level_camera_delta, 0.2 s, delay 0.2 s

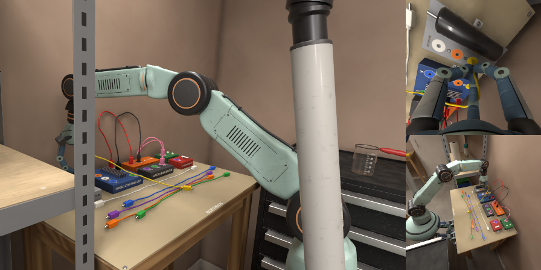R -367 288 787, -9 100 4, -84 -10 53, 2, tips 0 -9 145, 8 4 145, -7 4 145. Base. Camera 356, 1 19 98, 100 -8 0

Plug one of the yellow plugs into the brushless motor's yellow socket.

R501498499499500499498t500507496i490495495m511493494 B500500500
